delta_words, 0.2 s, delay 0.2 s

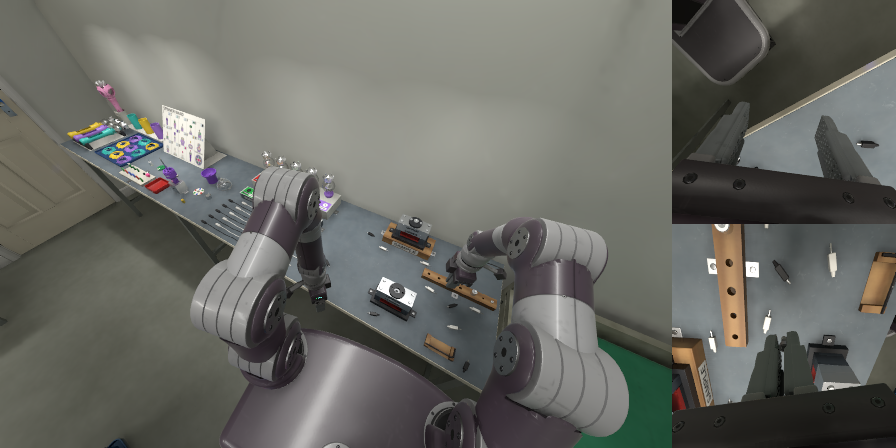R 394 712 348, 0 100 0, -27 0 -96, 9. L -63 738 307, 0 100 0, -31 0 95, 70. Base. Camera 867, 0 76 65, 100 0 0

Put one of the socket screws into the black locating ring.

R left 117 up 11 away 1 tipaway 0 close 9 L right 0 tipaway 0 B500500500
